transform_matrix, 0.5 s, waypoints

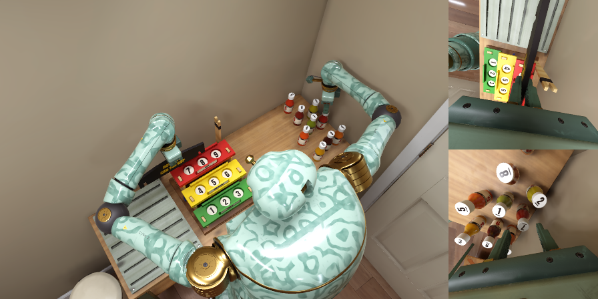R 408 -581 920, -11 -8 -99, 65 -76 -1, 53. L 469 135 1079, -1 0 -100, 100 0 -1, 9. Base. Camera -114 298 2168, 41 -27 -87, -56 -83 -1
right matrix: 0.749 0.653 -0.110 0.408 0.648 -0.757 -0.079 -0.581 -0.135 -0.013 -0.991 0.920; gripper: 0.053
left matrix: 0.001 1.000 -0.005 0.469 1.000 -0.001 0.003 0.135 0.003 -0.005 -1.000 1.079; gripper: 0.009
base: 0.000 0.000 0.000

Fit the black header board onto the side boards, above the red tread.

right matrix: 0.749 0.653 -0.110 0.408 0.648 -0.757 -0.078 -0.581 -0.134 -0.013 -0.991 0.920
left matrix: 0.002 1.000 0.003 0.532 1.000 -0.002 0.002 0.016 0.002 0.003 -1.000 1.133; gripper: 0.000
